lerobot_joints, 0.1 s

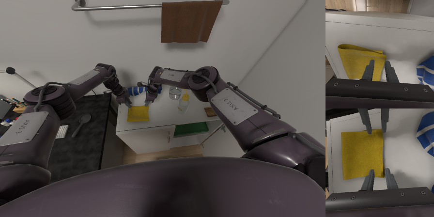R joints 81 -6 -127 36 -39 40 63, 593 59 397, -10 41 -91, 99 -1 -11, 26. L joints 76 19 -99 39 -71 18 22, 595 177 397, -10 -26 -96, 99 0 -11, 26. Torso joints 790. Base. Camera 128 -7 1038, 53 -6 -84, -11 -99 0
{"right_j1.pos": 80.6, "right_j2.pos": -6.0, "right_j3.pos": -126.8, "right_j4.pos": 36.2, "right_j5.pos": -39.4, "right_j6.pos": 39.9, "right_j7.pos": 63.5, "right_grip.pos": 24, "left_j1.pos": 75.9, "left_j2.pos": 19.1, "left_j3.pos": -99.0, "left_j4.pos": 39.1, "left_j5.pos": -70.9, "left_j6.pos": 17.9, "left_j7.pos": 21.9, "left_grip.pos": 24, "t1.pos": 790.4, "forward.pos": 0.0, "left.pos": 0.0, "turn_left.pos": 0.0}

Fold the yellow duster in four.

{"right_j1.pos": 80.6, "right_j2.pos": -6.2, "right_j3.pos": -126.9, "right_j4.pos": 35.8, "right_j5.pos": -39.4, "right_j6.pos": 40.2, "right_j7.pos": 63.5, "right_grip.pos": 24, "left_j1.pos": 75.8, "left_j2.pos": 19.4, "left_j3.pos": -98.9, "left_j4.pos": 39.6, "left_j5.pos": -70.9, "left_j6.pos": 17.7, "left_j7.pos": 22.0, "left_grip.pos": 24, "t1.pos": 790.4, "forward.pos": 0.1, "left.pos": 0.0, "turn_left.pos": 0.0}
